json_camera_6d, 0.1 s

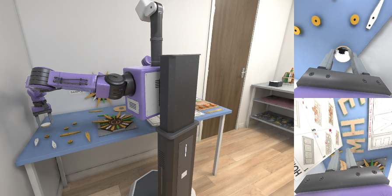R 7 -100 1201, 3 96 29, 39 26 -88, 21. L -655 163 897, 2 95 30, -74 22 -64, 52. Base. Camera 455, -2 -96 -29
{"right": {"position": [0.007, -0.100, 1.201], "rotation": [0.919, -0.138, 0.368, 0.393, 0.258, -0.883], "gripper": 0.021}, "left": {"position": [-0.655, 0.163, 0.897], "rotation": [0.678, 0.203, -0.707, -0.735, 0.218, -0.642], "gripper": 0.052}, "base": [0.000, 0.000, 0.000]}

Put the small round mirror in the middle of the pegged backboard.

{"right": {"position": [0.007, -0.100, 1.201], "rotation": [0.919, -0.139, 0.368, 0.392, 0.257, -0.883], "gripper": 0.021}, "left": {"position": [-0.633, 0.141, 0.904], "rotation": [0.678, 0.203, -0.707, -0.735, 0.218, -0.642], "gripper": 0.043}, "base": [0.000, 0.000, 0.000]}
